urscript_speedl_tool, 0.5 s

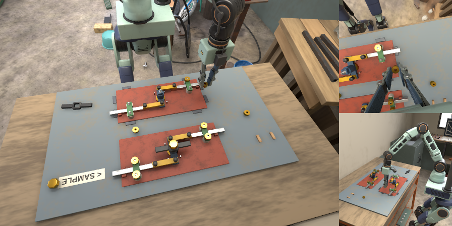R 159 510 463, 0 100 0, 96 0 29, 23. Base. Camera 615, 2 85 52, 100 -2 0

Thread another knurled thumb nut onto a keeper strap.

speedl(in_tool([0.070, -0.082, 0.040, 0.00, -0.01, -1.10]), a=5)
rq_move(234)
set_base([0.000, 0.000, 0.000])
